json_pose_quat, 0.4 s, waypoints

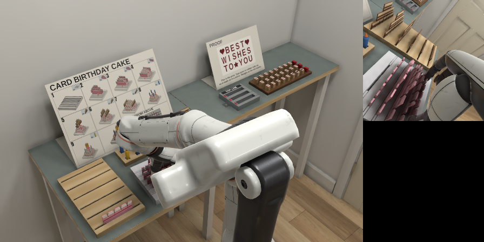R 485 -108 56, 1 0 -100, -4 -100 0, 65, tips 20 8 176, 21 124 178, 9 64 89, -14 61 80, -31 60 72. Base. Camera -234 387 973, 63 -46 -62, -59 -81 0
{"arm": {"position": [0.485, -0.108, 0.056], "rotation": [0.000, 1.000, -0.019, 0.005], "gripper": 0.065, "thumb": [0.020, 0.008, 0.176], "index": [0.021, 0.124, 0.178], "middle": [0.009, 0.064, 0.089], "ring": [-0.014, 0.061, 0.080], "little": [-0.031, 0.060, 0.072]}, "base": [0.000, 0.000, 0.000]}

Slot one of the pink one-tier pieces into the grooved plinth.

{"arm": {"gripper": 0.070, "thumb": [0.021, 0.004, 0.176], "index": [0.021, 0.129, 0.178]}}
